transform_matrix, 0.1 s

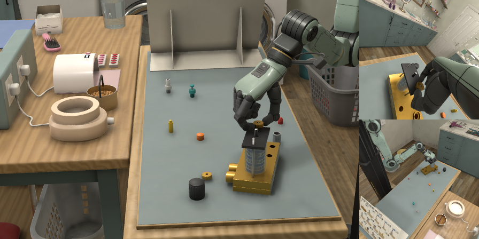R 503 260 143, 3 0 -100, 98 18 3, 15, tips 22 32 129, 24 78 131, 8 54 90, -14 50 79. Base. Camera 1059 1447 808, -26 -86 -44, -95 31 -3
matrix: -0.177 0.984 0.028 0.503 0.984 0.178 -0.003 0.260 -0.008 0.027 -1.000 0.143; gripper: 0.015; thumb: 0.022 0.032 0.129; index: 0.024 0.078 0.131; middle: 0.008 0.054 0.090; ring: -0.014 0.050 0.079
base: 0.000 0.000 0.000

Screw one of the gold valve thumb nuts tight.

matrix: -0.177 0.984 0.027 0.503 0.984 0.177 -0.004 0.259 -0.009 0.026 -1.000 0.143; gripper: 0.014; thumb: 0.011 0.033 0.129; index: 0.034 0.076 0.131; middle: 0.008 0.054 0.089; ring: -0.013 0.050 0.079
